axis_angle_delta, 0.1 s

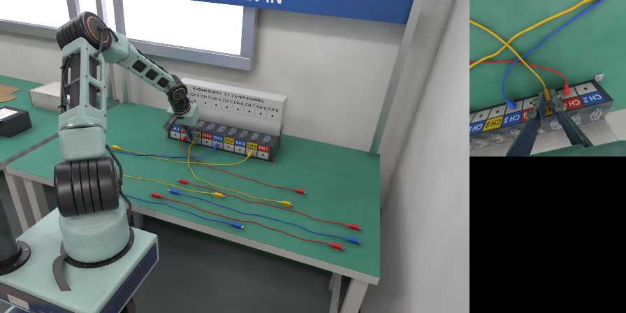R 689 89 44, 50 -1 -87, 1 100 0, 11. Base. Camera -407 -434 674, 82 26 -50, 34 -94 6

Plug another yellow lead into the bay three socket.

position: -0.1 0.0 0.1; rotation: -0.04 -0.98 -0.17 0.1; gripper: 2.6
base: 0.0 0.0 0.0
